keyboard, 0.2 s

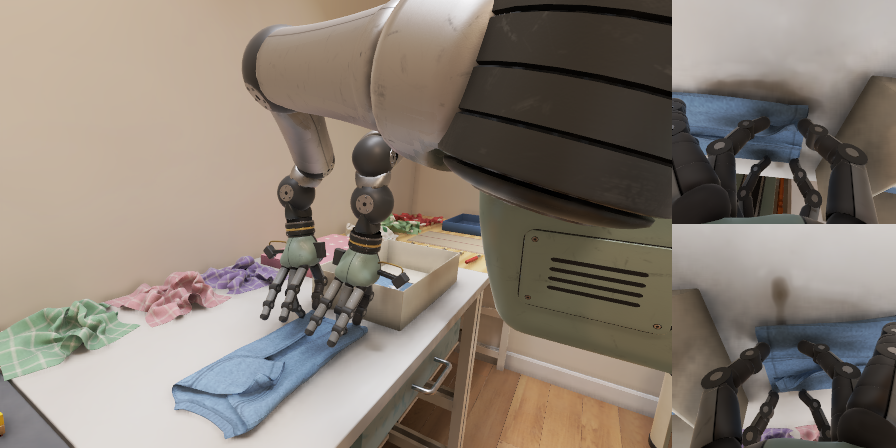R 44 320 663, -10 99 3, -54 -3 -84, 31, tips 0 -25 145, 23 103 129, 0 24 147, -23 103 129. L -40 317 718, 15 98 -15, 55 4 84, 31, tips 0 25 145, 23 -102 129, 0 -24 147, -23 -102 129. Base. Camera 352, 1 19 98, 100 -5 0

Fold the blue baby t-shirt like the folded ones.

R> d1 f8 L> a1 f7
